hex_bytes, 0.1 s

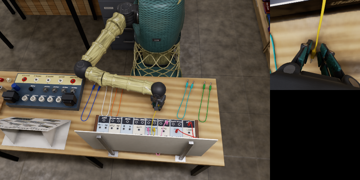R 57 1296 561, 1 100 2, -88 0 48, 28. Base. Camera 2160, -6 88 46, 100 7 0

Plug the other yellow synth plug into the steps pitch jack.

7FF807820800800800BF6800800800
